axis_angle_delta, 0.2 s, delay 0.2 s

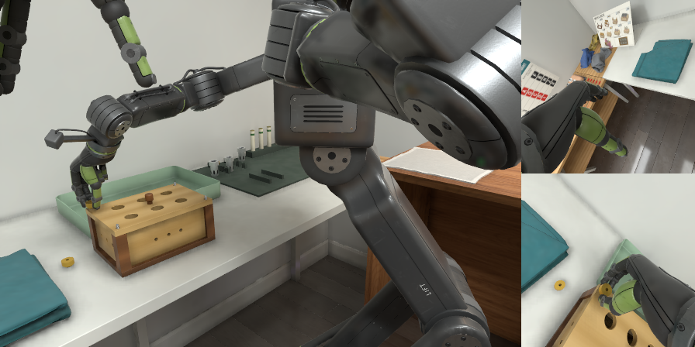R 521 94 882, 0 0 -100, 90 -44 0, 17, tips 14 30 124, 24 62 125, 6 62 125, -10 43 56, -22 42 51. L 203 481 1174, -1 0 -100, -94 -34 1, 96, tips 15 12 123, 21 -106 124, 4 -106 125, -13 -107 122, -28 -104 102. Base. Camera -26 768 1192, 22 -92 -31, -97 -22 -3

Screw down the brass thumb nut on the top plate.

right position: 0.0 0.1 0.2; rotation: -0.01 0.01 1.00 15.8; gripper: 2.1; thumb: 0.0 -0.3 0.0; index: 0.0 0.4 0.0; middle: 0.0 0.3 0.0; ring: 0.0 -0.1 0.0; little: 0.1 -0.1 0.1
left position: 0.0 0.0 0.0
base: 0.0 0.0 0.0
